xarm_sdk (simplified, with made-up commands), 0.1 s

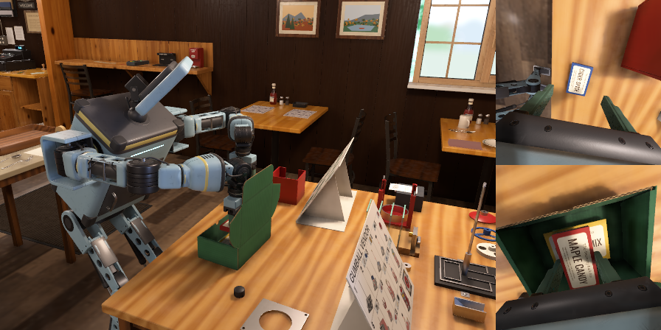R 580 8 87, 0 -1 -100, -5 100 -1, 57. L 379 352 99, 0 0 -100, 100 4 0, 89. Base. Camera 1255 -1023 759, -49 80 -34, 85 53 1
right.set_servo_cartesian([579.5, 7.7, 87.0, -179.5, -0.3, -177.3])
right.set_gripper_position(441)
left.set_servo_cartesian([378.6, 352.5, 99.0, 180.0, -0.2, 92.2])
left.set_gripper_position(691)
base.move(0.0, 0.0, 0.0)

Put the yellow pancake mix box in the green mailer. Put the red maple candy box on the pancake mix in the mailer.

right.set_servo_cartesian([578.1, 7.1, 57.2, -179.6, -0.2, -177.3])
right.set_gripper_position(339)
left.set_servo_cartesian([380.1, 351.2, 59.6, 179.8, -0.1, 92.2])
base.move(0.1, 0.1, 0.0)
